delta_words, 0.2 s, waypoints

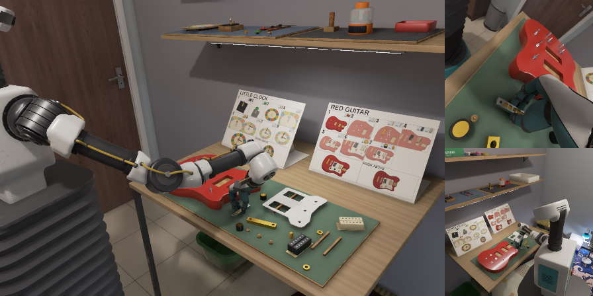R 10 699 1010, 1 100 0, -68 0 74, 9, tips 14 34 125, 24 57 125, 6 58 125, -10 40 62, -21 40 56. Base. Camera 1504, -3 41 91, 100 8 0

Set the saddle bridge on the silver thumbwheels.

R left 1 up 3 away 1 tipaway 0 close 9t502521493i498491497m500493497r500500497l500500498 B500500500
